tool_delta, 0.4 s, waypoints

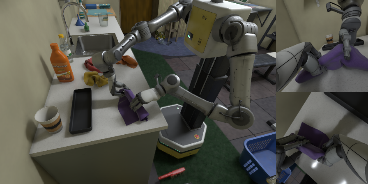R -37 538 597, 86 50 10, -45 83 -33, 0, tips 17 40 134, 26 53 135, 6 52 136, -11 51 132. L -9 554 517, -56 83 0, 65 44 62, 5, tips 16 -34 135, 26 -57 136, 6 -54 135, -12 -54 132. Base. Camera 1505, 2 66 75, 100 -3 0

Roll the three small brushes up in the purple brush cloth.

R501497498500500500515t499492499i500515501m501517501r499519500 L500500500500500500495t502484495i498509497m500502499r500504498 B500500500
